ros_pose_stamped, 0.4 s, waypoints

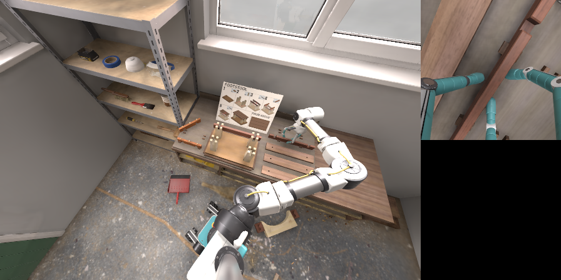R 34 -821 47, 0 0 -100, 35 -94 0, 39, tips 0 -19 201, 26 15 199, -26 15 199. Base. Head -50 60. Camera 143 -58 949, 32 -38 -87, -77 -64 0
pose: {position: {x: 0.0335, y: -0.8206, z: 0.0470}, orientation: {x: 0.984, y: 0.179, z: 0.000, w: 0.001}}
gripper: {position: 0.0392}
thumb: {thumb_x: 0.0000, thumb_y: -0.0185, thumb_z: 0.2008}
index: {index_x: 0.0256, index_y: 0.0153, index_z: 0.1995}
middle: {middle_x: -0.0255, middle_y: 0.0150, middle_z: 0.1994}
base: {forward: 0.0000, left: 0.0000, turn_left: 0.000}
head: {pan: -0.872, tilt: 1.047}

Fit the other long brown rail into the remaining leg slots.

pose: {position: {x: 0.0335, y: -0.8204, z: 0.0470}, orientation: {x: 0.984, y: 0.179, z: 0.000, w: 0.001}}
gripper: {position: 0.0172}
thumb: {thumb_x: 0.0000, thumb_y: 0.0021, thumb_z: 0.1977}
index: {index_x: 0.0231, index_y: 0.0102, index_z: 0.1994}
middle: {middle_x: -0.0236, middle_y: 0.0120, middle_z: 0.1997}
base: {forward: -0.0007, left: -0.0006, turn_left: -0.001}
